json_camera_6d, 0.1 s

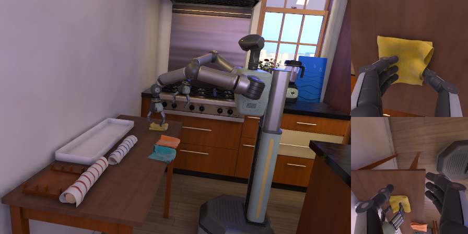R 34 -101 1919, -29 94 20, 95 30 -7, 70, tips 0 -45 145, 23 43 146, 0 43 146, -23 43 147. L -131 42 1735, 0 97 26, -100 -1 4, 48, tips 0 33 145, 23 -32 147, 0 -32 146, -23 -32 147. Base. Camera 545, 8 -96 -27
{"right": {"position": [0.034, -0.101, 1.919], "rotation": [0.131, -0.167, 0.977, 0.949, 0.305, -0.075], "gripper": 0.070, "thumb": [0.000, -0.045, 0.145], "index": [0.023, 0.043, 0.146], "middle": [0.000, 0.043, 0.146], "ring": [-0.023, 0.043, 0.147]}, "left": {"position": [-0.131, 0.042, 1.735], "rotation": [-0.041, 0.255, -0.966, -0.999, -0.014, 0.039], "gripper": 0.048, "thumb": [0.000, 0.033, 0.145], "index": [0.023, -0.032, 0.147], "middle": [0.000, -0.032, 0.146], "ring": [-0.023, -0.032, 0.147]}, "base": [0.000, 0.000, 0.000]}

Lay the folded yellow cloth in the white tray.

{"right": {"position": [0.034, -0.101, 1.919], "rotation": [0.131, -0.167, 0.977, 0.949, 0.306, -0.074], "gripper": 0.070, "thumb": [0.000, -0.044, 0.145], "index": [0.023, 0.043, 0.146], "middle": [0.000, 0.043, 0.146], "ring": [-0.023, 0.043, 0.147]}, "left": {"position": [-0.131, 0.041, 1.735], "rotation": [-0.042, 0.255, -0.966, -0.999, -0.013, 0.039], "gripper": 0.049, "thumb": [0.000, 0.034, 0.144], "index": [0.023, -0.032, 0.147], "middle": [0.000, -0.032, 0.146], "ring": [-0.023, -0.031, 0.147]}, "base": [0.000, 0.000, 0.000]}
